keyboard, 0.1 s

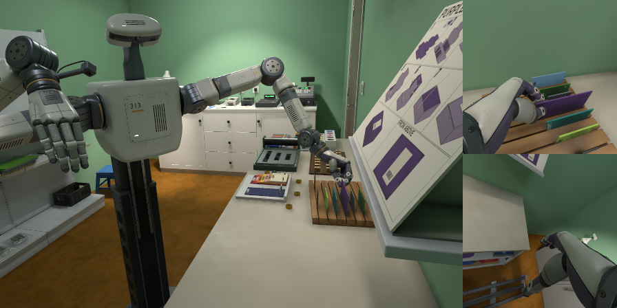R -329 176 596, 0 100 0, 64 0 -77, 96, tips 15 -12 123, 21 106 124, 4 106 125, -13 107 122, -28 104 102. L 393 465 1069, -3 81 -58, -99 6 14, 0, tips 15 -40 124, 23 -53 125, 6 -53 125, -10 -40 60, -21 -39 55. Base. Camera 559, -1 29 96, 100 5 0

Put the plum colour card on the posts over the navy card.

L> a8 r20 w4 k1 q1 j2 ring 0 -1 -1 little 0 -1 -1
